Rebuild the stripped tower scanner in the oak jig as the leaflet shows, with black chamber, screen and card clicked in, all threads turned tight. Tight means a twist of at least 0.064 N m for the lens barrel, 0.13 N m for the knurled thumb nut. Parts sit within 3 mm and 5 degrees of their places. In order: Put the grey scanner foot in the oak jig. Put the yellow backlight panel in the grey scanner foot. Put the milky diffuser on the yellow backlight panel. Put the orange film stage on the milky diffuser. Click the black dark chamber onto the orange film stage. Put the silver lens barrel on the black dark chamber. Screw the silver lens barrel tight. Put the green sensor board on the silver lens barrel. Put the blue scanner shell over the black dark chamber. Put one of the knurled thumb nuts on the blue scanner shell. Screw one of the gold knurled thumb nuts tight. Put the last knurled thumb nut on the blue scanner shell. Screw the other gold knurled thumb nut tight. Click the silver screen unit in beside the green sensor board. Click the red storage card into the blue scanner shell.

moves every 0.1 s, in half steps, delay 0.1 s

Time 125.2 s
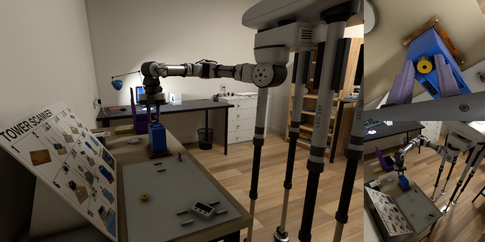C514 R466556461500600499600500505028e535498520

R499500498500394500500
R498502499500394500500
R498500501500396500500
R500500500500396500500
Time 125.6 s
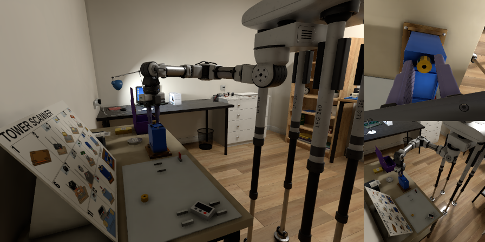C514 R466556461501600499559500580028e534501520

R502500499500402500500
R500500500500438500500
R500500500500476500500
hold
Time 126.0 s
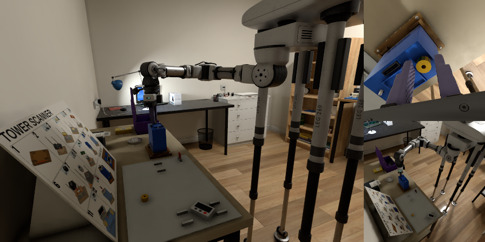C514 R466556461501600500508500600028e534501520

hold
R500500500500502500472
hold
hold
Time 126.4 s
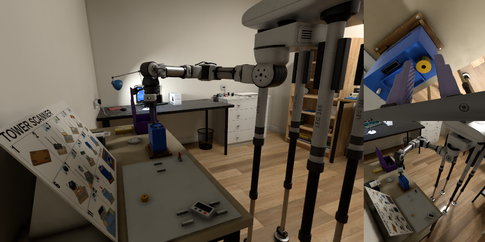C514 R466556461501600500506500600028e534501520

hold
hold
hold
R500500500500506500500
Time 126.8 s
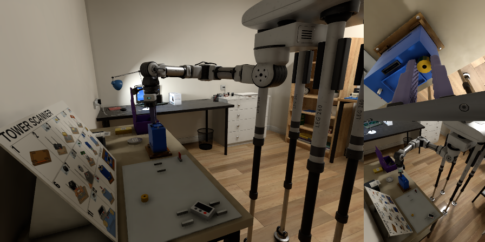C514 R466556461501600500507500600018e534501520

R500500500500544500500
R500500500500584500500
R501500502500602500500
R501500502500604500500
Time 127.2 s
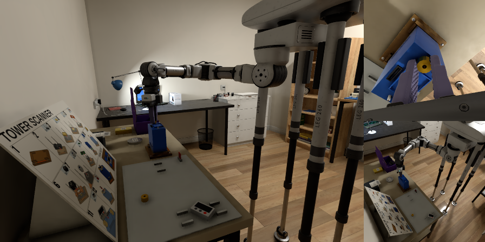C514 R466556461501600500538500593018e534500520

R501500502500606500500e505502505
R501500502500606500500
R500500500500606500500
R500500500500606500500
